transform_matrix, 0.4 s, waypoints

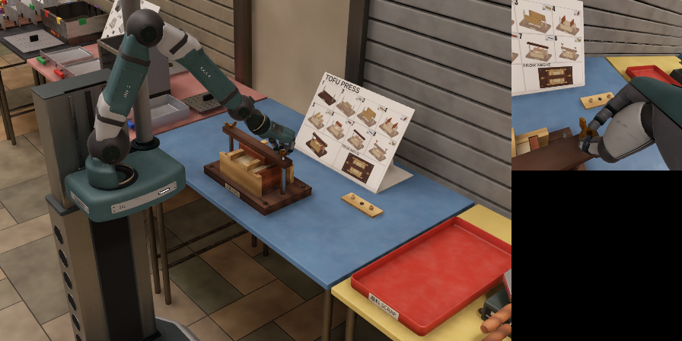R 216 502 1010, -27 31 -91, 76 65 0, 4, tips 16 33 125, 15 60 126, 7 44 65. Base. Camera 1528 -643 1965, -68 53 -51, 62 78 -1
matrix: -0.598 0.756 -0.265 0.216 0.691 0.654 0.308 0.502 0.407 0.001 -0.914 1.010; gripper: 0.004; thumb: 0.016 0.033 0.125; index: 0.015 0.060 0.126; middle: 0.007 0.044 0.065
base: 0.000 0.000 0.000

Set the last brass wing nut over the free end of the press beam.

matrix: -0.598 0.757 -0.263 0.216 0.692 0.653 0.308 0.502 0.405 0.002 -0.914 0.999; gripper: 0.000; thumb: 0.016 0.040 0.123; index: 0.016 0.052 0.123; middle: 0.007 0.044 0.066
base: 0.000 0.000 0.001
